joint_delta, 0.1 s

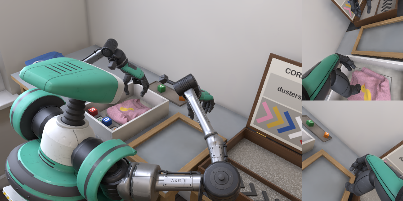R joints 124 61 -74 121 -104 85 -127, 544 -171 164, 9 1 -100, 99 12 9, 34, tips 15 22 125, 21 71 125, 4 71 125, -13 71 121, -28 74 109. L joints 91 48 -39 118 84 -94 17, 503 120 138, -3 1 -100, -71 71 3, 47, tips 15 -16 124, 24 -78 125, 7 -78 125, -10 -40 66, -22 -39 60. Torso joints 91. Base. Camera -279 -724 873, 60 57 -56, 70 -72 2

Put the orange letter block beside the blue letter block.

R500500500500500500500499t500500500i500500500m500500501r500500500l500500500 L523473471471441492556501t500500500i500500500m500500500r500500499l500500500
